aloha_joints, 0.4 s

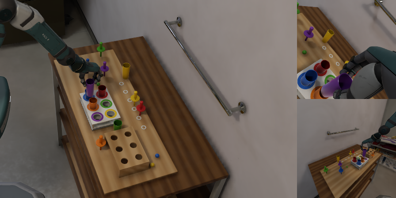R joints -30 20 130 -7 1, 465 251 1021, 0 1 -100, 87 49 0, 31, tips 14 22 124, 24 67 125, 6 69 125. Torso joints 724. Base. Camera 488 -1052 2302, 13 68 -72, 99 -7 10
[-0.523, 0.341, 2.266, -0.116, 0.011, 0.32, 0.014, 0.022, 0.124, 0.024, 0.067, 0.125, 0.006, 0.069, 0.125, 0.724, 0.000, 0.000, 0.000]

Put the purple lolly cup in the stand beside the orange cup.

[-0.381, 0.466, 2.264, -0.237, 0.000, 0.16, 0.015, 0.033, 0.123, 0.023, 0.060, 0.124, 0.006, 0.065, 0.124, 0.724, 0.000, 0.000, 0.000]
